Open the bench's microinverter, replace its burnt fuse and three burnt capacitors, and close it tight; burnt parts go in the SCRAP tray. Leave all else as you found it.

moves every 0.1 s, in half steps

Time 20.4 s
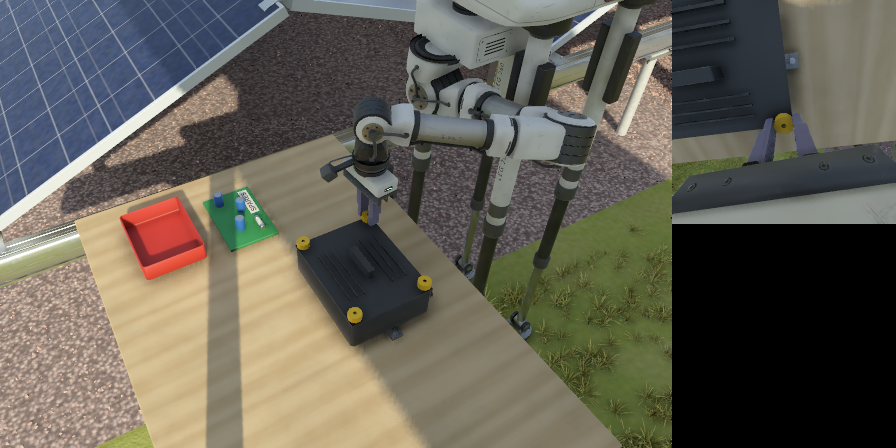C545 R513711466500600500436500577024e603665472

R500500500500378500500
R500500500500378500500e502446521
R500500500500378500500e502454518
R500500500500378500500e500480508
R500500500500376500500e500502500
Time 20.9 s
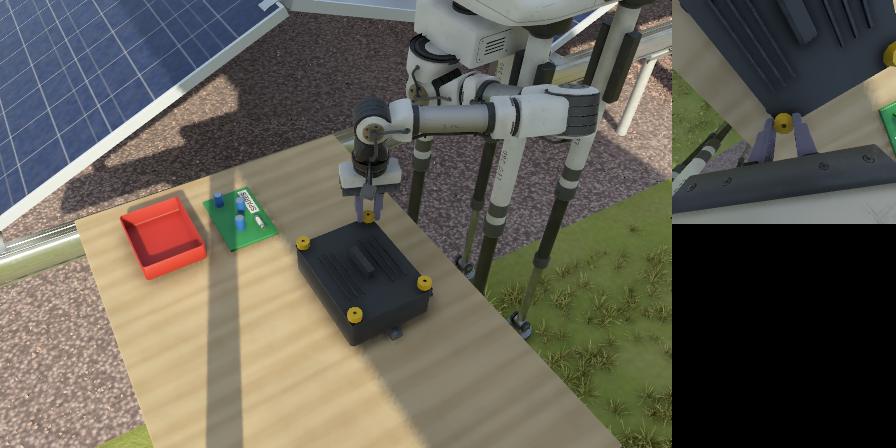C545 R513711466500600500401500487024e604654476

R500500500500376500500e500500500
R501500501500378500500e500506497
R501500501499378499500e501496501
R501500501499378499500e500502500
R501500501499376499500e499496501
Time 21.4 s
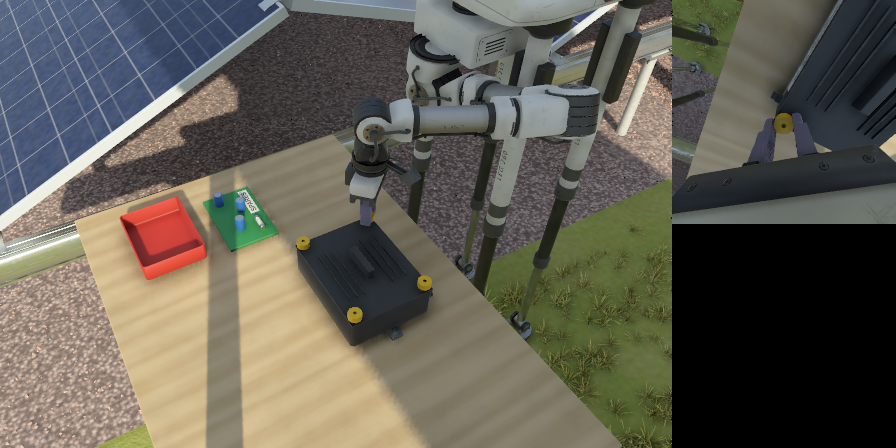C545 R513711466500600500479500402024e604655476

R501500501499376499500e500500500
R501500501499378499500e500500500
R501500501499378499500e500500500
R501500501499376499500e499494501
R501500501499376499500e499492501
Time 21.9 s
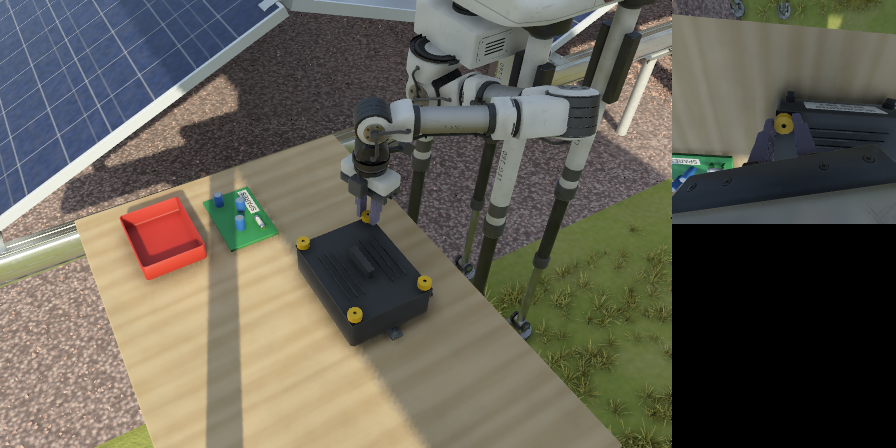C545 R513711466499600500579501439024e604655477

R501500501499378499500e499502499
R501500501499378499500e497496500
R501500501500378497500e497502497
R500500503500378497500e499490501
R500500503500378497500e499498499
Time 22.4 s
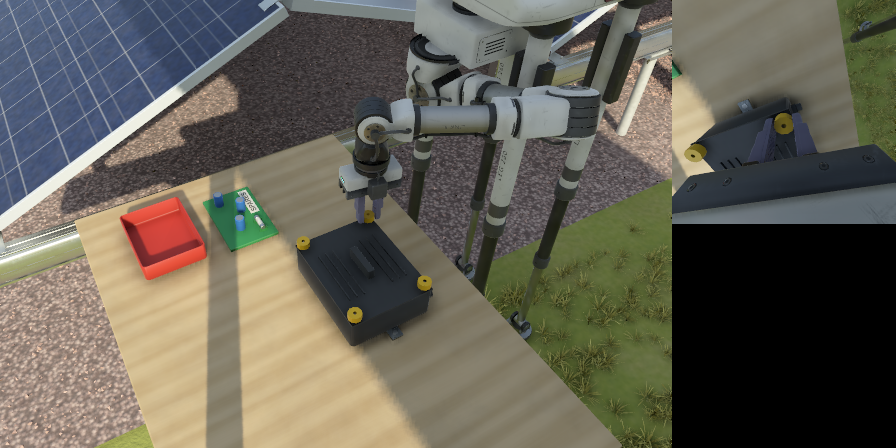C545 R513711466499600500590501544024e604655477

R500500503501384499510e497488503
R500500503501426499508
hold
R500500500501496499500
hold
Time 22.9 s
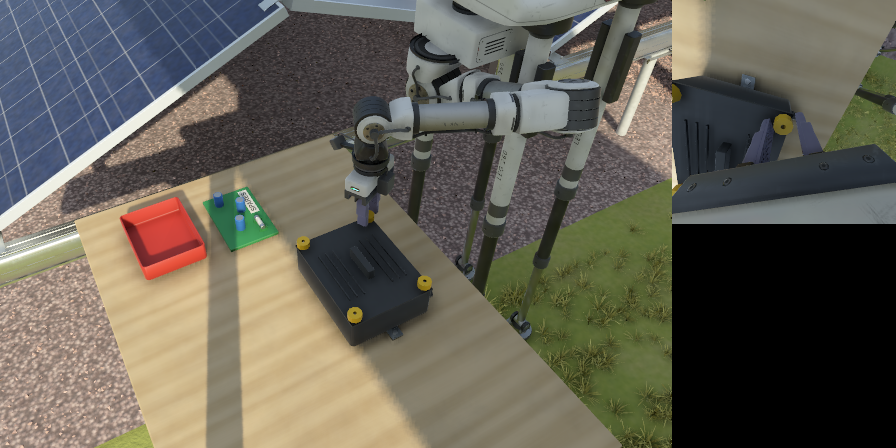C545 R513711467500600500553500585032e604652477

hold
hold
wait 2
R500500500500550500500
R500500500500600500500
R500502500500620500500
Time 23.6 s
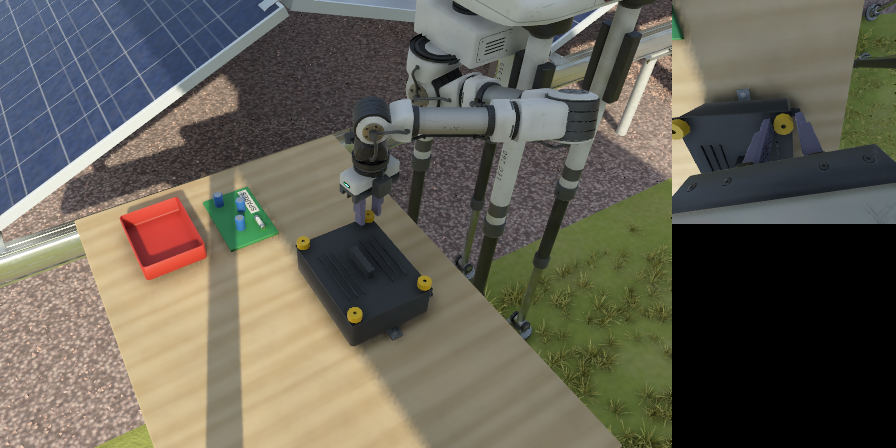C545 R513711467500600500585500553032e604656476

R500500500500622500500e498556479
R500500500500624500500
R500500500500624500500e498528490
R500500500500622500500e500508497
R500500500500622500500e501496501
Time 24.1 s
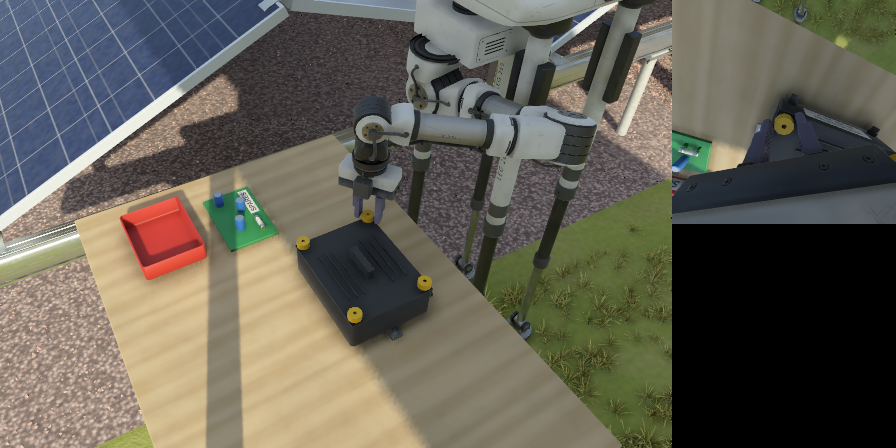C545 R513711467500600500590500456032e603666472

R500500500500622500500e500502500
R500500500500622500500e501508499
R500500500501624499500e499502499
R500500500501624499500e499500499
R500500500500622500500e501498501
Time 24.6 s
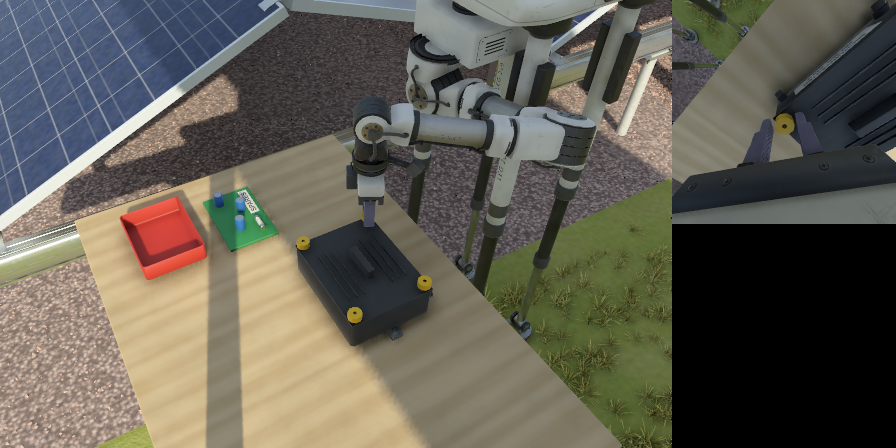C545 R513711467500600500488500401032e603666472

R500500500500622500500e500500500
R500500500500622500500e500494503
R500500500501622499500e496508496
R500500500501622499500e503500500
R499500499500624500500e499504499
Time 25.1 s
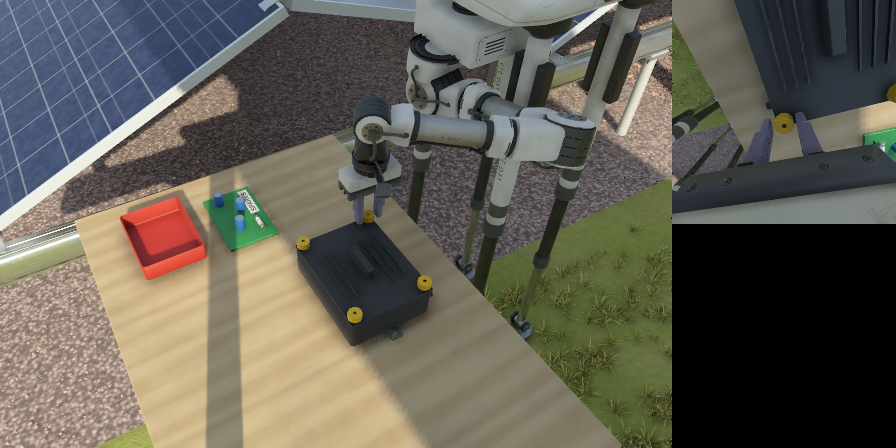C545 R513711467500600500410500456032e603667472

R500500500500624500500e500492503
R499500501501622499500e497502497
R500500500501622499500e499490501
R500502500500614500483e500502500
R500500500500574500500
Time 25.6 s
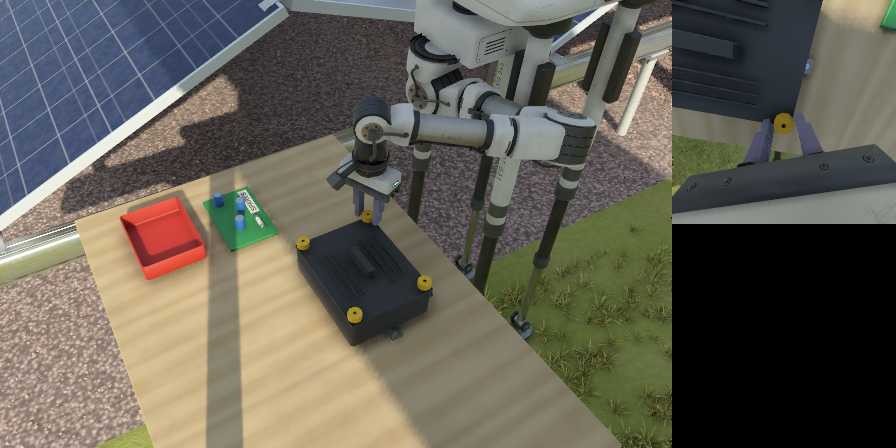C545 R513711467500600500420500560032e603666472

R500500500
R500500500500504500500
hold
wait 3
R500500500500450500500
R500500500500400500500
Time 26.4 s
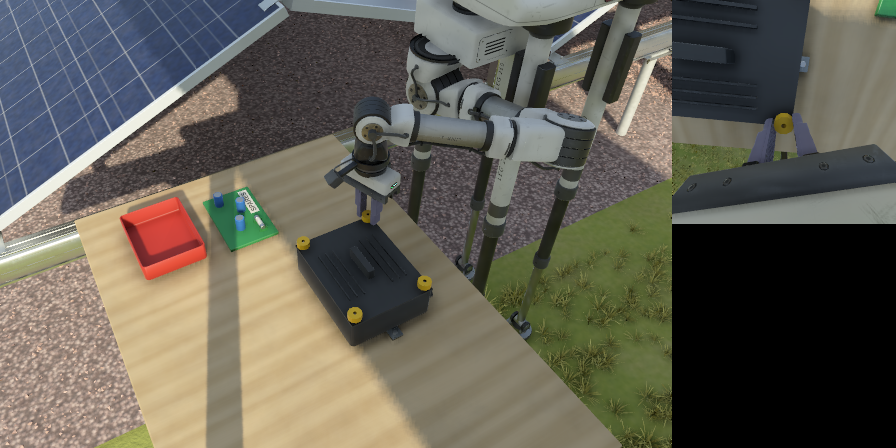C545 R513711467500600500420500560024e603666472

R500500500500380500500
R500500500500378500500e502446521
R500500500500376500500
R500500500500376500500e500474511
R500500500500378500500e502490504
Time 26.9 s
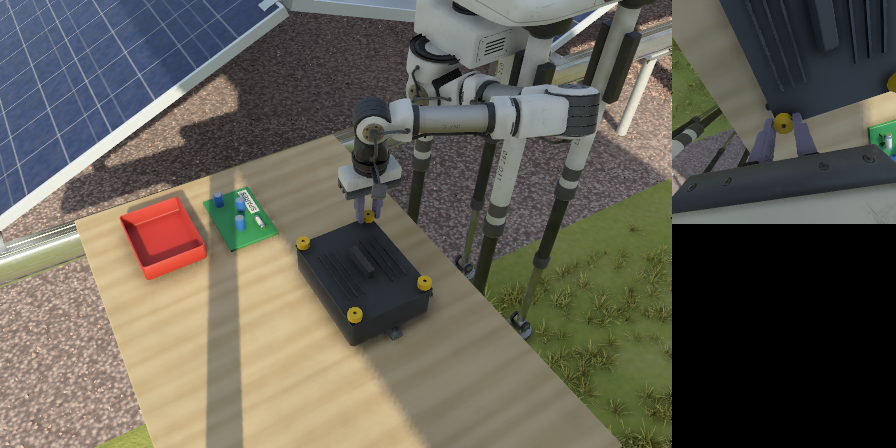C545 R513711467500600500411500455024e603655476

R501500501499378499500e501502499
R501500501499378499500e501504499
R501500501499378499500e503502500
R501500501499376499500e499496501
R501500501499376499500e500494503
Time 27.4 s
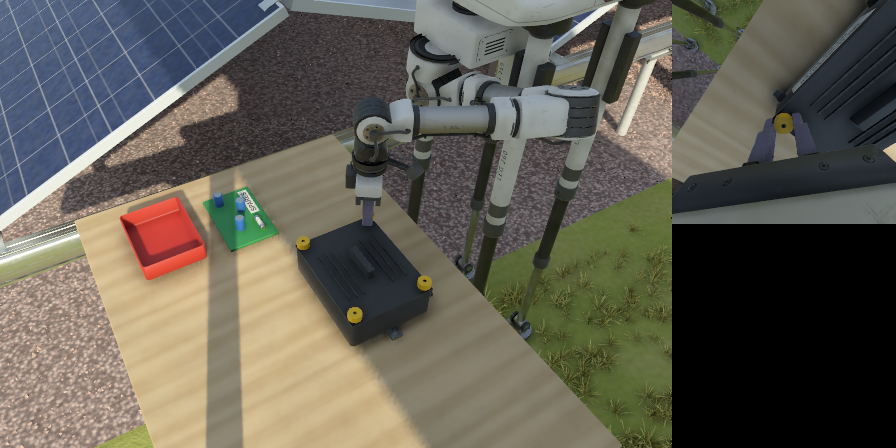C545 R513711466500600500502500400024e604655476

R501500501499378499500e499502499
R501500501499378499500e501496501
R501500501499378499500e499502499
R501500501499376499500e499500499
R501500501499376499500e499500499
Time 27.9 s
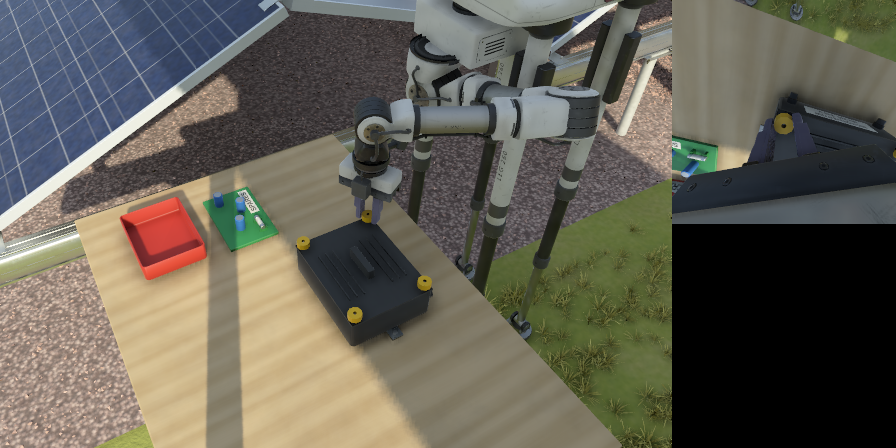C545 R513711466499600500591501458024e604655476

R501500501500378497500e499492501
R500500503500378497500e497494500
R500500503500378497500e497500497
R500500503501378499500e497496500
R500500503501386499510
